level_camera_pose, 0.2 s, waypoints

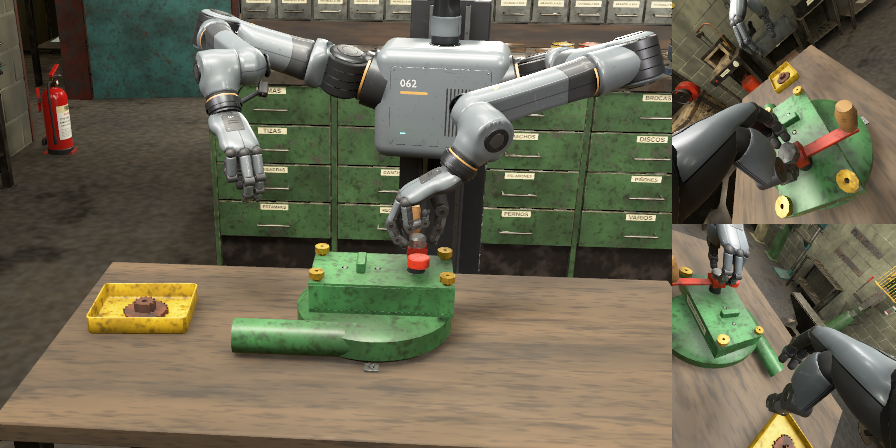R -160 519 1439, -1 100 0, 40 0 -92, 51, tips 17 13 123, 27 80 125, 6 80 125, -13 40 67. L 145 581 1363, 1 100 0, 100 -1 4, 35, tips 17 -22 123, 26 -73 124, 6 -73 125, -13 -42 61. Base. Camera 763, 0 38 93, 100 0 0
R460630610499600500540500408051t500500500i500500500m500500500r500500500 L536645591501600500600499504035t500500500i500500500m500500500r500500500 B500500500

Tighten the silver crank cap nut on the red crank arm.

Ri500501500 L536645591500600499594500534036r500501505
